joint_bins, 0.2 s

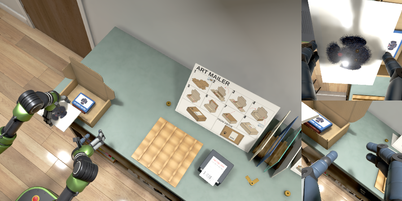R joints 9 0 122 48 -100 32, 578 -158 961, 83 28 -48, 50 -75 43, 55, tips 0 -36 145, 12 36 147, -12 35 146. L joints -20 19 108 -13 -90 -164, 577 66 939, -1 0 -100, 100 2 -1, 120, tips 0 68 146, 12 -69 147, -12 -69 147. Torso joints 583. Base. Camera 367 -623 2207, 36 26 -90, 57 -82 0

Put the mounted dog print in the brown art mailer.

130 127 130 129 127 128 112 128 128 128 128 128 128 128 128 128 130 138 112 130 137 127 213 128 128 128 128 128 128 128 128 128 128 128 128 128
